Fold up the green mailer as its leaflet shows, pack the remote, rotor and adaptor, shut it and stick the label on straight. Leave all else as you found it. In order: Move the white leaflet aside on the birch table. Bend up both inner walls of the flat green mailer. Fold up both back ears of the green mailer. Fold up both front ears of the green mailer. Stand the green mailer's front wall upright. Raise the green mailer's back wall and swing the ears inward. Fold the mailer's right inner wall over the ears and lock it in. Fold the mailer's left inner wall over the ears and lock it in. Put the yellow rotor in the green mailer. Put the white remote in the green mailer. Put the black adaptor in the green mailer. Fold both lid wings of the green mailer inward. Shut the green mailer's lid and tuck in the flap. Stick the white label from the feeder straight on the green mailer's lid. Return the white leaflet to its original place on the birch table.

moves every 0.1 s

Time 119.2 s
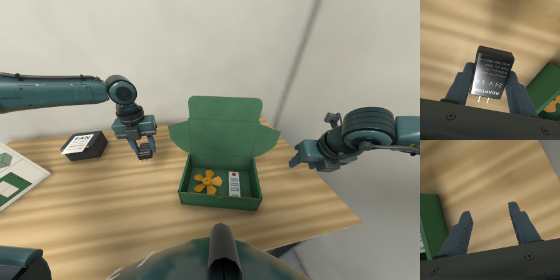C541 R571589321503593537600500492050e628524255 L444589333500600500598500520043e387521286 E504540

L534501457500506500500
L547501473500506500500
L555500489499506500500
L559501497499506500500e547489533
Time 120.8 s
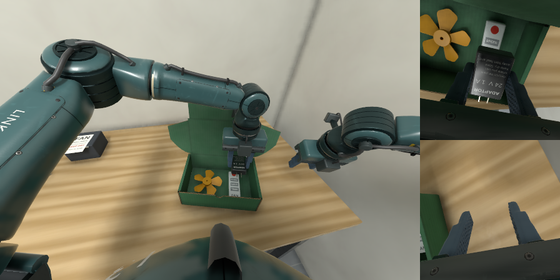C541 R571589321503593537600500492050e628524255 L522589321500600500600500491043e449518310 E504540

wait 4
L499500501
hold
L499500500
hold
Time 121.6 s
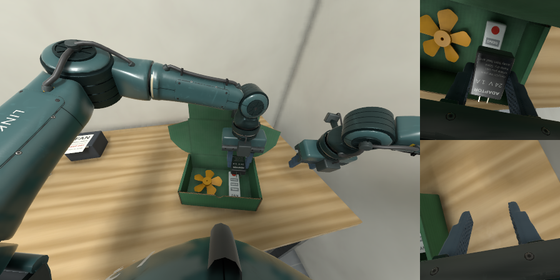C541 R571589321503593537600500492050e628524255 L521590321500600500600500491043e449518310 E504540

hold
L500511500
L500524500e504510503
L500536500e505516504
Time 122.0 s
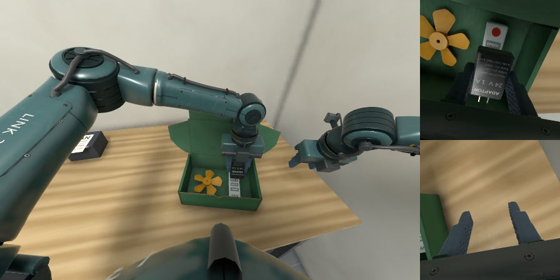C541 R571589321503593537600500492050e628524255 L521595321500600500600500491043e450521311 E504540

L500540500e506519504
L500535500e505517503
L500525500
L500519500
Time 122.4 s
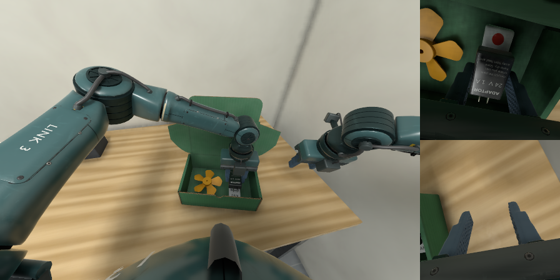C541 R571589321503593537600500492050e628524255 L521611321500600500600500491043e452528312 E504540

L500515501
L500508500
L500502500500500500512
hold
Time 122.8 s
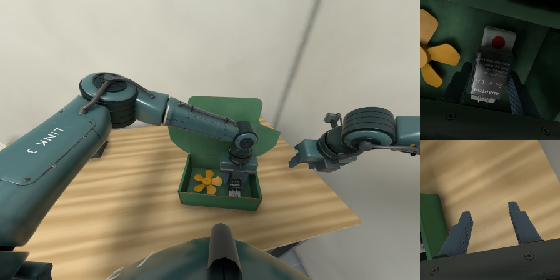C541 R571589321503593537600500492050e628524255 L521614321500600500600500491053e452530313 E504540

hold
hold
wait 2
L500486500
L500471500
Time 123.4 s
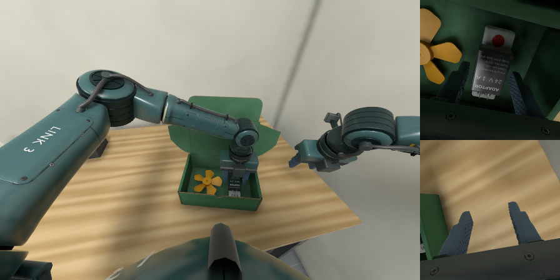C541 R571589321503593537600500492050e628524255 L521611321500600500600500491055e452529312 E504540

L500457500e494476496
L496451499e491471494
L480458498
L462473497
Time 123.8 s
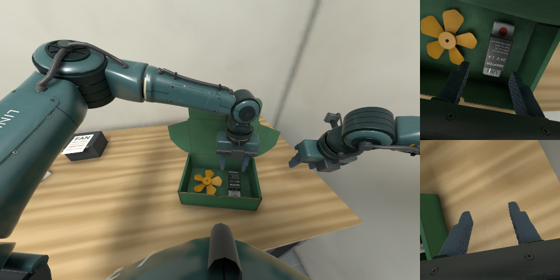C541 R571589321503593537600500492050e628524255 L515591321500600500600500491055e446518310 E504540

L449486496
L444495495e446492491
L443499495e446495487
L447499496e450498485
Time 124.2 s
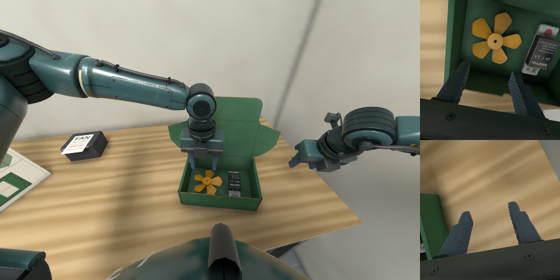C541 R571589321503593537600500492050e628524255 L492589319501600500600499491055e423514306 E504540

L457500497
L470500497
L485500498
L495500500
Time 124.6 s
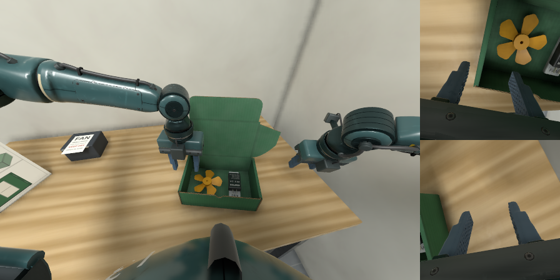C541 R571589321503593537600500492050e628524255 L481589317500600500600500491055e410515301 E504540

hold
hold
B499500500
B491500499
B477500498
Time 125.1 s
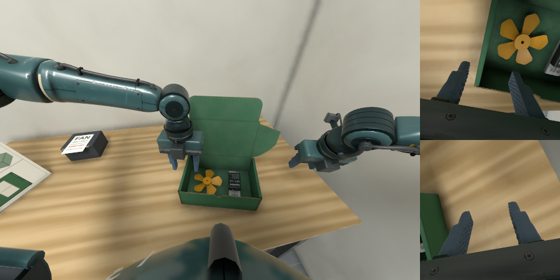C541 R571589321503593537600500492050e628524255 L481589317500600500600500491055e410515301 E504540

B462501496
B451501495
B445501494
B447501494
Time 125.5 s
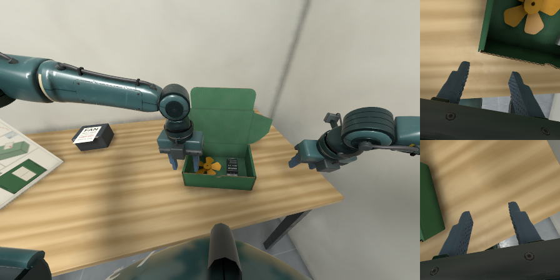C541 R571589321503593537600500492050e628524255 L481589318500600500600500491055e410515301 E504540

B454501495
B466501497
B482501498
hold
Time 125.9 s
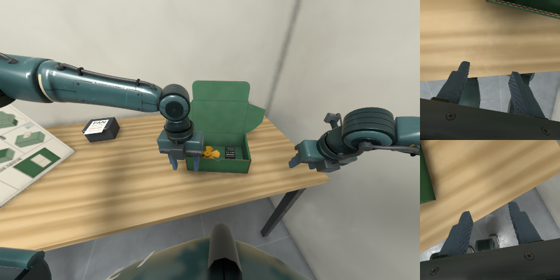C541 R571589321503593538600500492050e628524256 L481588318500600500600500491055e410515302 E504540

hold
hold
hold
hold
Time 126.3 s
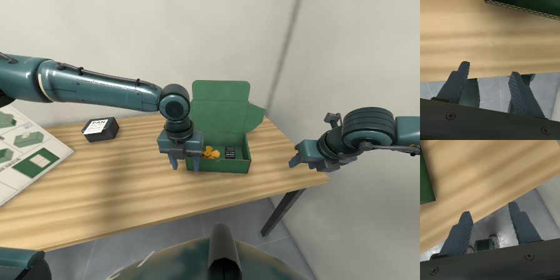C541 R571589321503593537600500492050e628524256 L481589318500600500600500491055e410515301 E504540

hold
R497498510504496501516 L494499513505503498511
R493495521509492502500 L488497527511506496500
R490492531513488503500 L482496539515508494500
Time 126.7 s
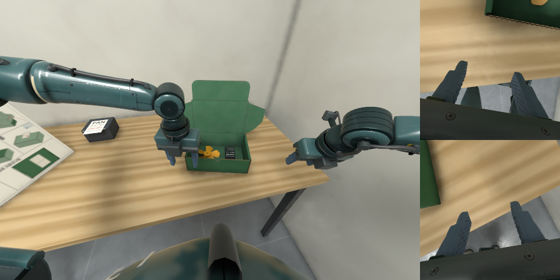C541 R570589324501591541600501496055e628524256 L479588322502600505599498488061e406516300 E504540

R487490538516485503500 L479495548519510492500
R486489542518484504500 L477494553521511491500e468511481
R485488542518483504500 L477493552522511491500e472512481
R486488541518483504500 L481492548522511492500e474515482
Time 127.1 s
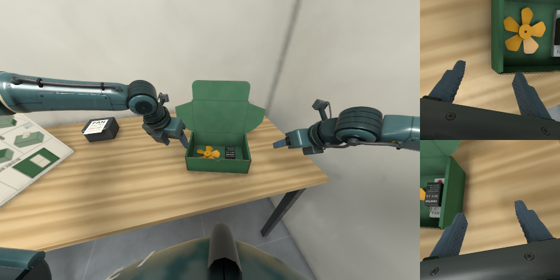C541 R564584343482576562597505522066e628526258 L469586345519592535595492470066e393521292 E504540

R486488541518483504500 L485492542521511492500e477516483
R486488539518484504500 L490490535521511491500e480515484
R486488537517485504500 L493489529522511491500
R486491533513488504500 L495489527522511491500
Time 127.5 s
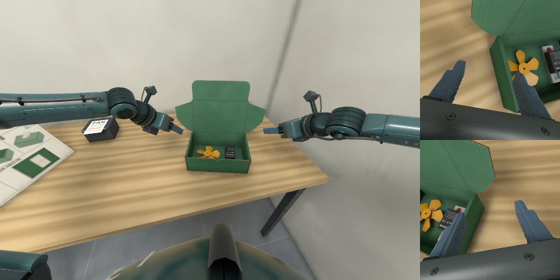C541 R558579360461557572589502546066e625528264 L464582361537573557587493451066e384528285 E504540

R486495529508493503500e487498522 L496490526521511492500
R486497525504497501500e486494521 L500491525517509493500
R487498523502498500500e485496521 L504493524513507495500
R488499521e486498519 L511496523507504497500
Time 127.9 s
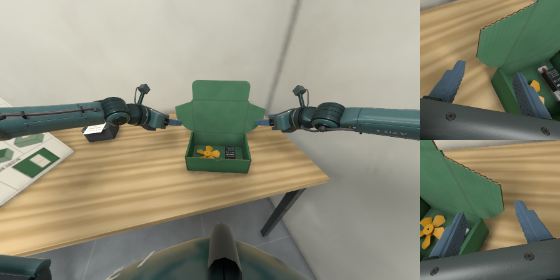C541 R552577371455550574585500552066e619526273 L464578372553552567579499439066e382533284 E504540

R489500518e487499517 L515498521
R494500511e492499510 L516499519501500499500
Re497499503 L514499517
R500500500 L508500510
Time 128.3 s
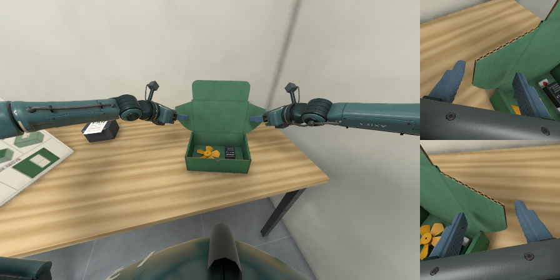C541 R549577376455550573585500553066e616526278 L469577379554550568578500438066e389533291 E504540

hold
hold
L500500500
R499500499500501500476 L501500499500500500476
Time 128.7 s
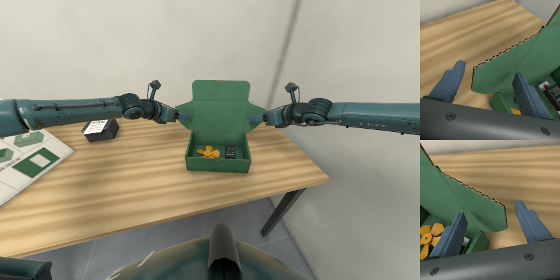C541 R549577376455550574585500553066e615526278 L470577381554550568578500438066e389533292 E504540

R497501495 L502500495500499500500
R495500490500502500464 L503500489500498500463
R496500487500503500500 L502500486500497500500
R494499485500503501469 L504500484500497500467
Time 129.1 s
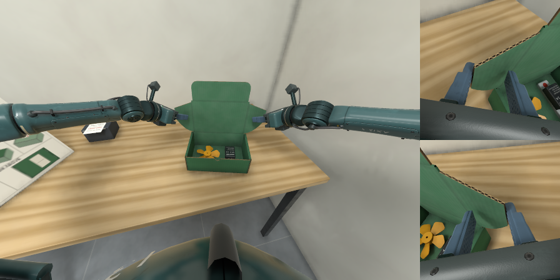C541 R549577373457551575587500549042e618530276 L470577378552550569580500440044e387535290 E504540

R489499485500503501500 L509500484500496500500
R489499486500505501472 L509500485500495500470
R490500488500507500500 L508500487500493500500
R491500490500508500500 L507500489500491500500
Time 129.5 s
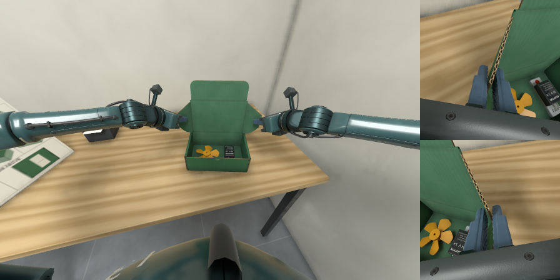C541 R545577367462550578590500544009e620534275 L473577372547550573584500446009e387539290 E504540

R495500493500510500500 L504501492499490500500
R498500494500512500500 L502501493500489500500
R496501496500513500500 L503501495500487500500
R496501497500516500500 L504501496499484501500e516502516
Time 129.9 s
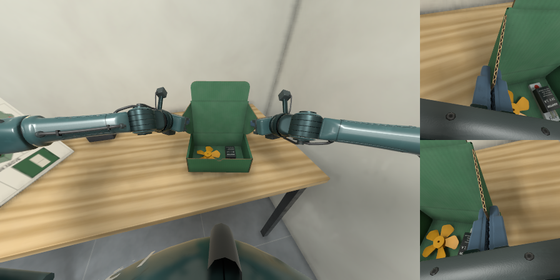C541 R541577363474550583596500530002e617537278 L477577368535550580592500460002e390541293 E504540

R495501498500518500500 L505502497499482501500e521500519
R494502498500519500500 L506502496499482500500e525501520
R494503497500518500500 L506504495499483500500
R494505496499516500500 L507505494499485500500
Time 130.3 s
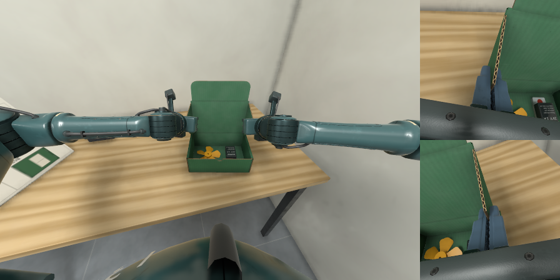C541 R537577362497549587600500504002e608538287 L480577366513549586599500485002e400542301 E504540

R495508494499513500500 L506508492498488500500
R495511492499510500500 L505511491498492500500
R497515489499506500500 L503516488498496500500
R498520486498502500500 L501520486498499501500
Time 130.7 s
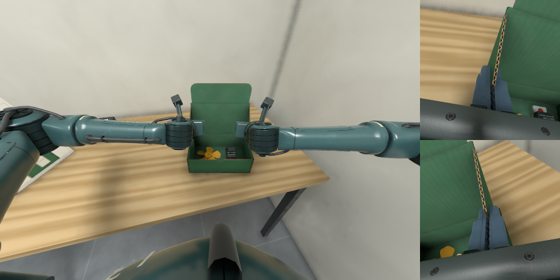C541 R535578359510545589599501488002e602541293 L481578363500545589600499500003e407544305 E504540

R499523486498500499500 L500524485498501501500
R499524487498499499500e499506501 L500526487497501501500e499507499
R499526489498499498500e494493504 L500528489497501500500e501509499
R498527491498500498500e485474510 L499530491497501500500
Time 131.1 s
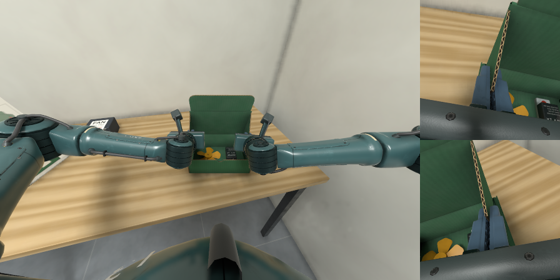C541 R535585354509541591599503489002e601543294 L481584358500539592600500500003e407549305 E504540

R498527493498500497500e475462514 L499531493497501500500
R499524496498500496500e469462514 L499528496496500500500
R500516498e477475509 L499521498
Re489491504 L499515500494501501500
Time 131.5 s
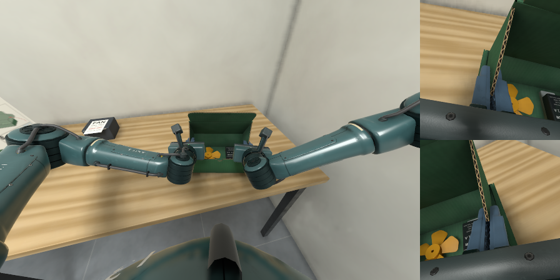C541 R535592351509538592599504489003e592530298 L481591355501536593600499500003e408553305 E504540

R500507501496500496500
hold
hold
R500504502497501496513
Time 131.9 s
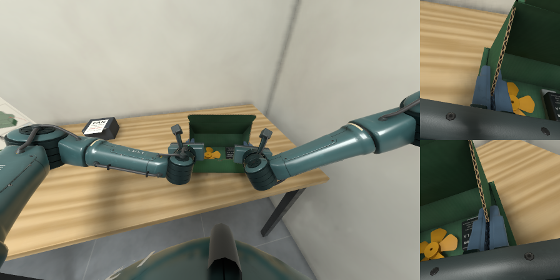C541 R535593351508539592599503490002e592530298 L481592355501537593600499499002e408554305 E504540

R500503502
hold
R500500499
R501500488e499495500
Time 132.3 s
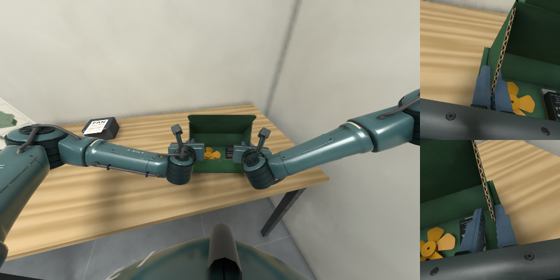C541 R535593350510540591599500489015e591529298 L481592354501537593600499499002e408553305 E504540

R503500477499500500540e499492499
R509499472498502502540e508495495
R517496475496505504540e517495490
R535492486491510509540
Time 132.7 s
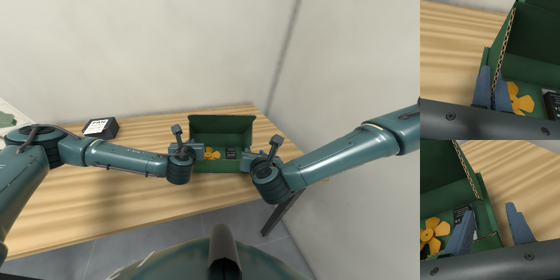C541 R541592339513545588599504484047e595527296 L481592354501537593600499499002e408554304 E504540

R549487497487514515535
R556484501484517518500
R551482503483518519500
R533478510483519519500
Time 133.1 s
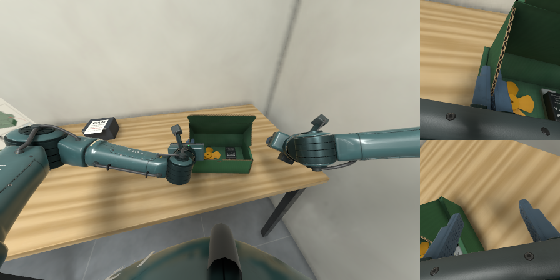C541 R563584340518568571587523456077e616521275 L481592355501537593600499499002e407554305 E504540

R514474516483520519500
R500471521482521518500
R493470522482521518500
R489469522483521519500e477484518
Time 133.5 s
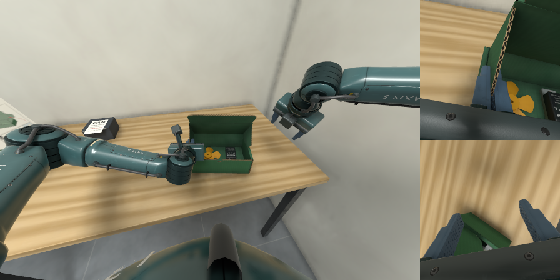C541 R563571349515588545561528426077e614515276 L481592354501537593600499499002e408554304 E504540

R487468522483521519500
R484468523483520519500
R478472522483520519500
R463478518484519517500
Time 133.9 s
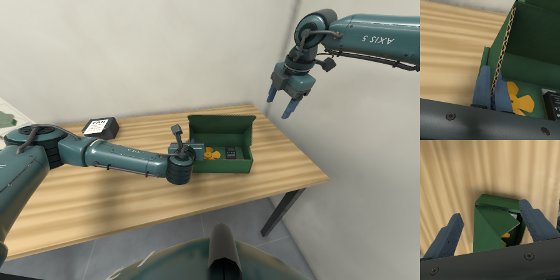C541 R554557358498598518527518406077e601511286 L481592354501537593600499499002e407553305 E504540

R448484515486517515500
R442489512488515513500
R444492509490513512500
R454495507492510509500
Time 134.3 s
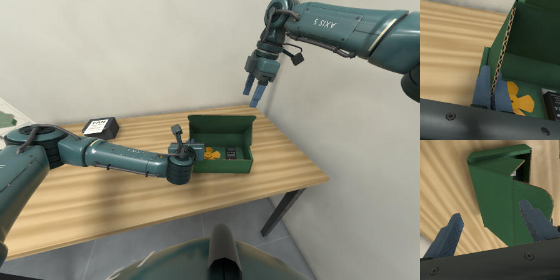C541 R530552362481598503504504400077e581511297 L481592354501537593600499499002e408553304 E504540

R467497505494507506500
R483499503497504503500
hold
hold
